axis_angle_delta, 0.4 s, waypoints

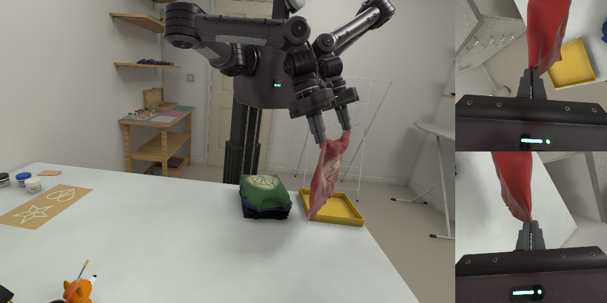R 489 -183 386, 44 14 -89, 85 27 46, 2. L 417 41 387, 45 15 -88, -84 -27 -47, 2. Base. Camera 871 -714 548, -80 50 -34, 51 86 7

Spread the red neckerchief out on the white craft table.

right position: -0.2 0.1 1.8; rotation: 0.08 -0.17 0.98 8.8; gripper: 0.5
left position: -3.8 -0.6 1.7; rotation: 0.08 -0.14 0.99 8.9; gripper: 0.4
base: 0.0 0.0 0.0
